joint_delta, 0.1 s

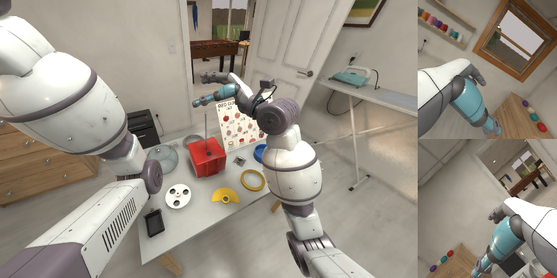R joints 57 15 -14 129 43 -58 72, 686 25 1196, 18 97 -16, 96 -14 22, 119, tips 21 -14 152, 30 130 154, 6 130 155. L joints 84 1 8 139 94 97 -124, 465 504 1365, 58 73 -36, 74 -66 -14, 71, tips 22 7 153, 22 -115 155, 8 -54 93. Torso joints 418. Base. Head 0 41. Camera 227 1 1378, 75 0 -66, 0 -100 0

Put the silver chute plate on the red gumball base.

R501499500500499499501500 L466535420488473484546486t500489500i500511500m500500500 E500500
